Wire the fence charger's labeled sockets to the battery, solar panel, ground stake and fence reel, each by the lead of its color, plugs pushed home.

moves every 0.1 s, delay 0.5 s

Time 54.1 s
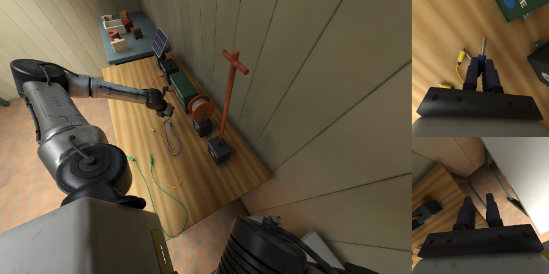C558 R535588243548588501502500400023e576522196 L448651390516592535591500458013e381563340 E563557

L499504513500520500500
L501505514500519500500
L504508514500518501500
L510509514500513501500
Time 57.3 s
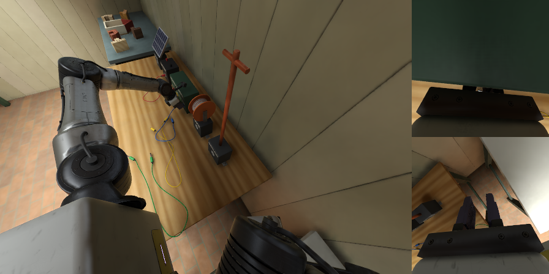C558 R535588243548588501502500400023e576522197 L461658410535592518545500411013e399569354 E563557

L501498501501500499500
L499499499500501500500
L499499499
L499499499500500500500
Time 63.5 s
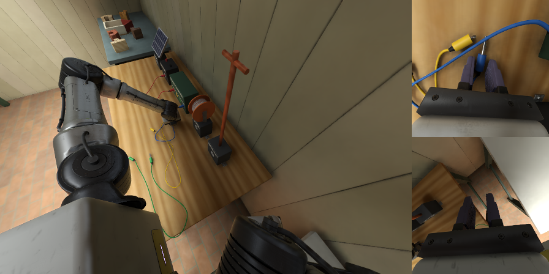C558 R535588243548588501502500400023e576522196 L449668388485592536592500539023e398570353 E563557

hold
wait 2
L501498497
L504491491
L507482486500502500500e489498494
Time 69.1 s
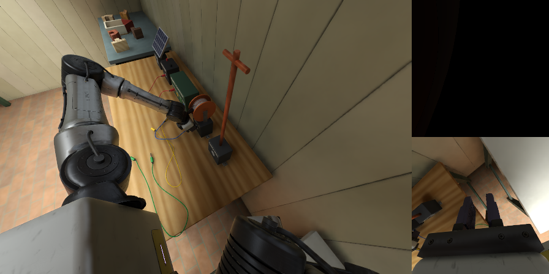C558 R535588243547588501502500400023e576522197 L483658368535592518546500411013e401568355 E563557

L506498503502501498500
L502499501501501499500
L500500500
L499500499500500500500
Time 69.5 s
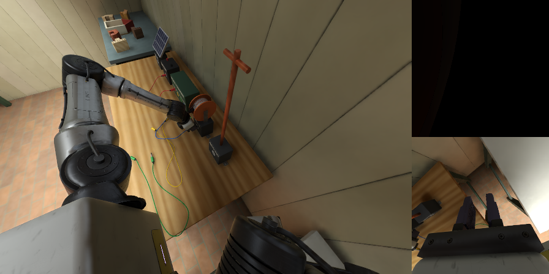C558 R535588243547588501502500400023e576521197 L483658368535592518546500411013e401568355 E563557

L499500499500500500500
hold
hold
L511496506501500497500
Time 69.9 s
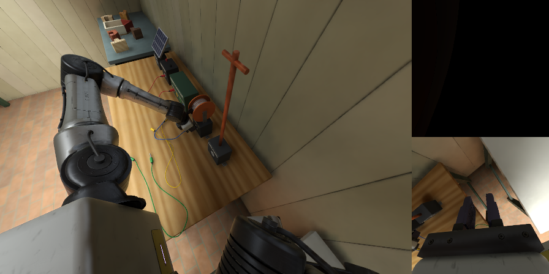C558 R535588243548588501502500400023e576522197 L482658368535592518546500411013e400568354 E563557

L521493511503500495500
L523492512503500494500
L523492512
hold
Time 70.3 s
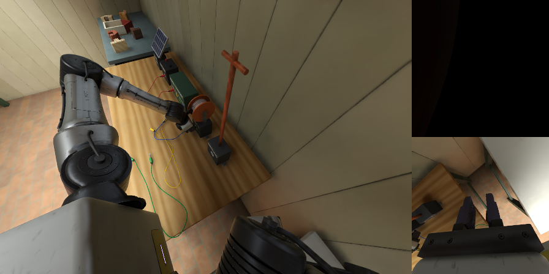C558 R535588243548588501502500400023e576522196 L482658367535592518546500411013e399568354 E563557

hold
L514495508503501496500
L507497505502501498500
L504498502501501499500
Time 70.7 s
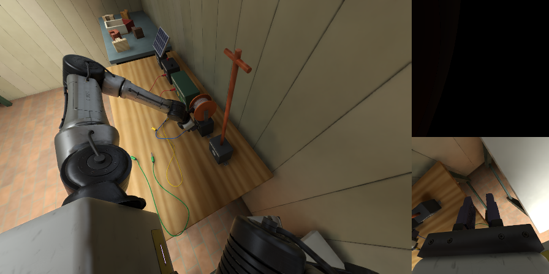C558 R535588243547588501502500400023e576521197 L483658368535592518546500411013e401568355 E563557

L501500500500501499510
L501500500
hold
L500500500500500500500
L499499500
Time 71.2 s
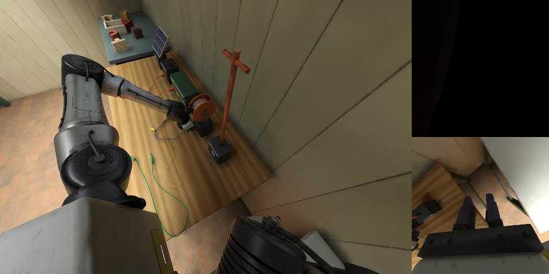C558 R535588243548588501502500400023e576522197 L482658368534592518546500411013e400568355 E563557

L497492499e492499496
L493485498
L482481503500497500500
L472482510500493500500
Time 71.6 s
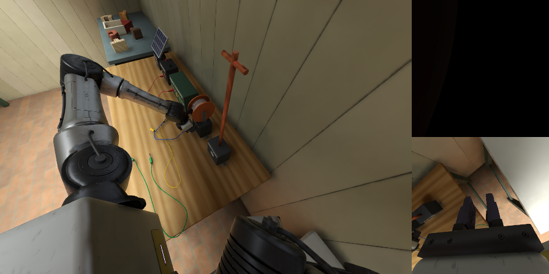C558 R535588243548588501502500400023e576522197 L482658367535592518546500411023e400568354 E563557

L462487518500488500500
L455492525500486500500
L454499527500485500500e479487481
L454503527500485500500e483493483
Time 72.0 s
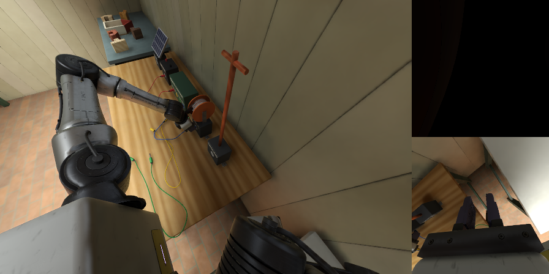C558 R535588243548588501502500400023e576522196 L479652368535592519547500412023e395565351 E563557

L455507526500485500500
L455510526500485500500
L459512524500486500500
L463512521500488500500
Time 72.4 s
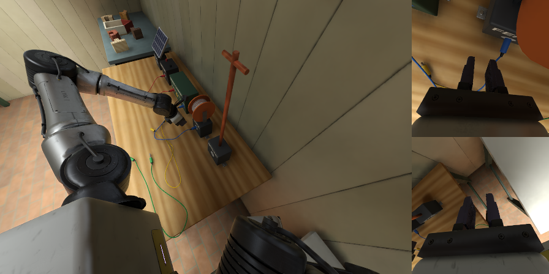C558 R535588243548588501502500400023e576522196 L463649375531592524561500421023e385558343 E563557

L472510516500491500500
L481507511500493500500
L491504505
hold
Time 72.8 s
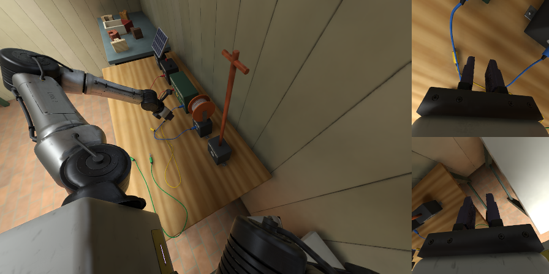C558 R535588243548588501502500400023e576522196 L445652387525592530577500436023e381556339 E563557

hold
hold
L497507502500498501500
L493515504500497501500e502510504
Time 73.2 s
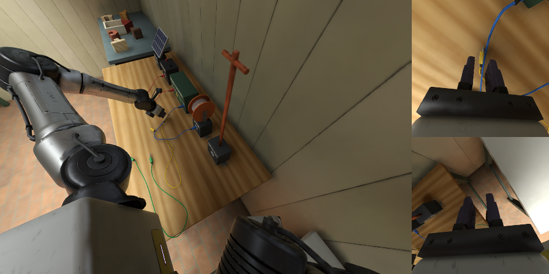C558 R535588243548588501502500400023e576522196 L434656393522592533584500446023e381556338 E563557

L494521503500497500500
L498521500
L506514496
L513505493
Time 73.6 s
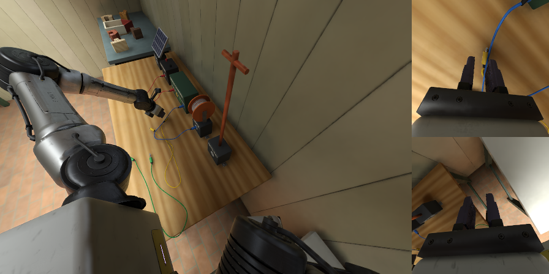C558 R535588243548588501502500400023e576522196 L433657393521592533585500447023e381556339 E563557

L514502492
L511503494
L505507497
L501509499
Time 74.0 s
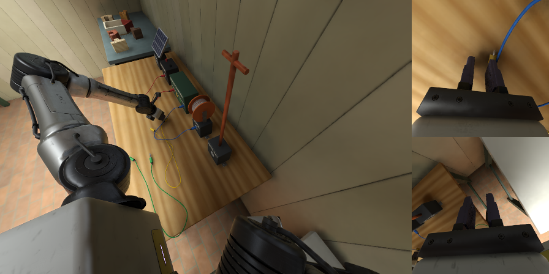C558 R535588243548588501502500400023e576522196 L433665393520592534586500449023e383561341 E563557

L500507500
L500502500
hold
hold
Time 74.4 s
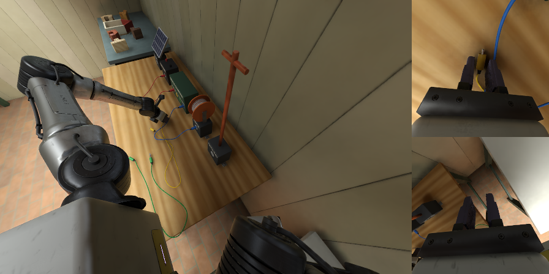C558 R535588243548588501502500400023e576522196 L437667391520592534586500449023e384563342 E563557

L500501500500500501477
hold
hold
hold
hold
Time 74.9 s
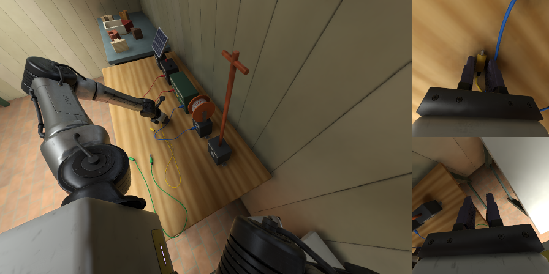C558 R535588243548588501502500400023e576522196 L437668391520592534586500449023e384564343 E563557

hold
L497499504
L493496511
L491492522501502499500
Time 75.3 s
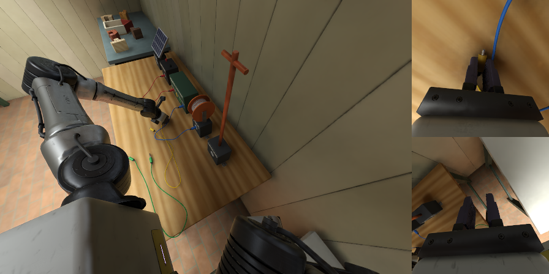C558 R535588243548588501502500400023e576522196 L437668390519592533586500449013e385564343 E563557

L490491533500506500500e509493507
L492491539500509500500
L496492540500511500500
L499492538501513500500e506513506
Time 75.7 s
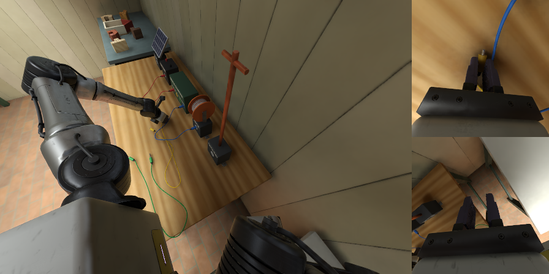C558 R535588243548588501502500400023e576522197 L436667392519592533586501449013e385563343 E563557

L503491536500515500500e505518505
L506491534500517500500
L509491532500518500500
L510491531500518500500
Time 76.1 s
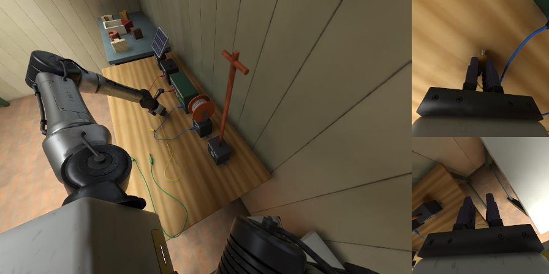C558 R535588243548588501502500400023e576522196 L433664407523592531580500440013e389562347 E563557

L511492529500517500500
L513493527501515500500
L515496520501509500500
L515500512
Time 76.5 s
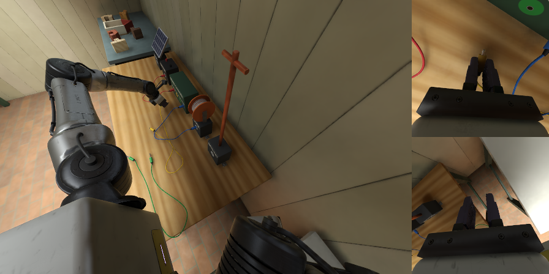C558 R535588243548588501502500400023e576522196 L435660422530592525563500423013e393570350 E563557

L510502506500501500500
hold
hold
hold
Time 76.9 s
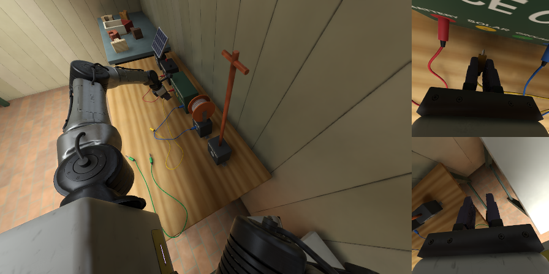C558 R535588243548588501502500400023e576522196 L440657433535592518546500411013e404573357 E563557

L503500501
L507500503
L508500504
L507500504
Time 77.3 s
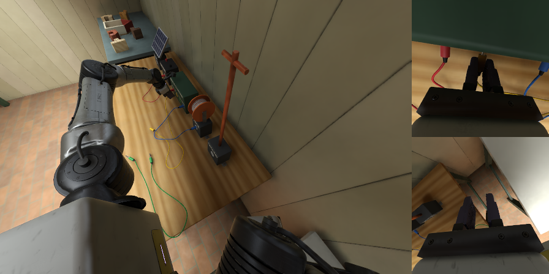C558 R535588243548588501502500400023e576522196 L443658435535592518546500411013e407574358 E563557

L507499504501499499500
L510497505501500498500
L512496506502500497500
L514495507502500496500
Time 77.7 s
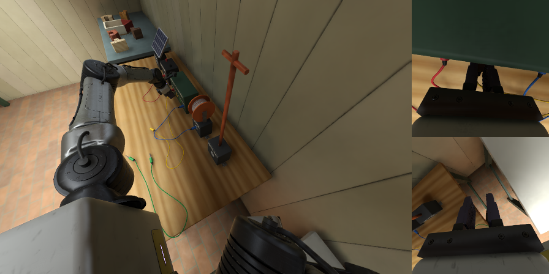C558 R535588243548588501502500400023e576522196 L445658435535592518546500411013e409574359 E563557

L514494507
L515494508502500496500
L516494508
hold
